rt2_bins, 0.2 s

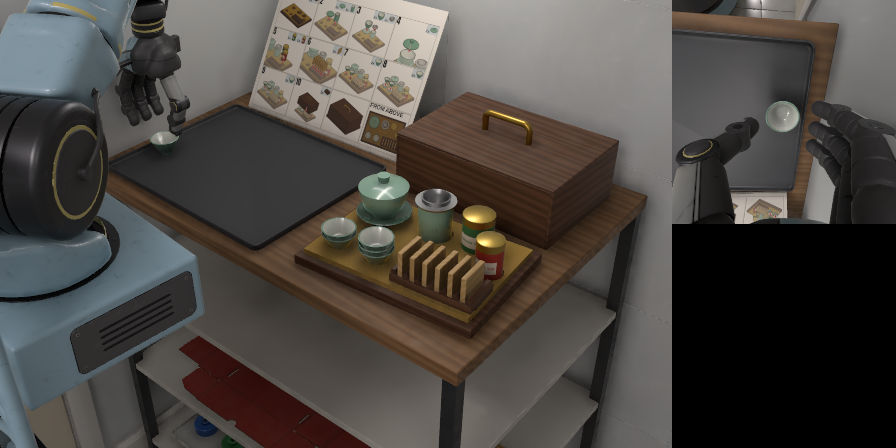R 572 619 84, -1 3 -100, -9 100 3, 67, tips 0 -46 176, 30 44 178, 0 44 178, -30 44 178. Base. Camera -197 -745 838, 56 62 -56, 73 -68 -3

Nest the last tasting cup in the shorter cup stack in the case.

0 128 129 124 128 128 129 142 128 128 128 128 128 128 128 128 128 128 128 128 128 128 128
